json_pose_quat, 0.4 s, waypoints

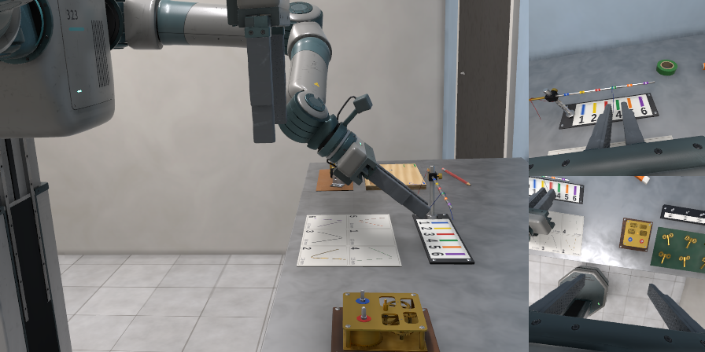R 508 -325 267, 0 0 -100, 0 -100 0, 128. L 725 -53 68, 77 0 -64, 0 -100 0, 19. Camera 601 -1036 376, -14 96 -24, 99 13 -6
{"right": {"position": [0.508, -0.325, 0.267], "rotation": [0.001, -1.000, 0.000, 0.001], "gripper": 0.128}, "left": {"position": [0.725, -0.053, 0.068], "rotation": [0.001, -0.906, -0.001, -0.423], "gripper": 0.019}}

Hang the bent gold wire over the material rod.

{"right": {"rotation": [0.001, -1.000, 0.000, 0.000]}, "left": {"position": [0.689, -0.060, 0.087], "rotation": [-0.049, -0.914, -0.124, -0.382], "gripper": 0.009}}
